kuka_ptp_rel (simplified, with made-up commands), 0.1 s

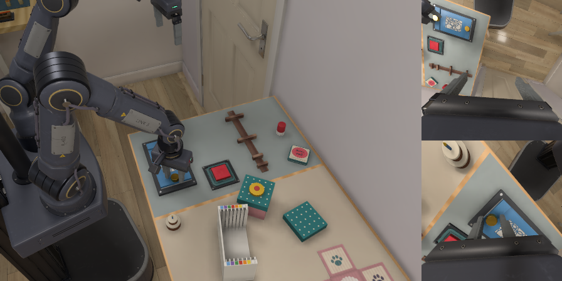R joints -25 17 -39 123 -14 41 -38, 353 -278 888, 0 0 -100, -60 80 0, 36. L joints -34 45 -4 37 -15 109 28, 521 20 1177, 0 0 -100, 0 100 0, 110. Torso joints 480. Base. Camera 101 -877 1794, 35 55 -76, 84 -54 0

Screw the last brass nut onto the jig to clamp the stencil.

R: PTP_REL {A1 2.48, A2 -0.42, A3 2.68, A4 0.06, A5 -1.18, A6 0.13, A7 -10.59}
